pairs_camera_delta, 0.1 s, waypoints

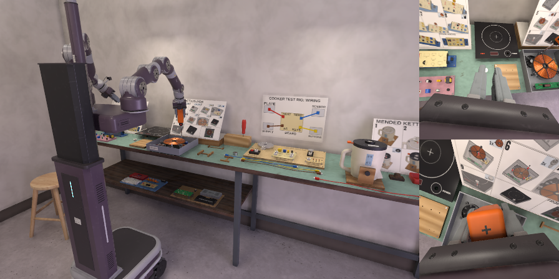R -215 -178 1802, -1 78 63, 100 -5 8, 46. L -663 -283 1760, 45 51 74, 79 17 -59, 16. Base. Camera 575, -1 -96 -29

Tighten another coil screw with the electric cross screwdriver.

R: position x=+0 y=-1 z=+0 rotation rx=-0.6 ry=-0.1 rz=+0.3 grip=-10 | L: position x=+0 y=+0 z=+0 | base forward=-1 left=+0 turn_left=+0.0
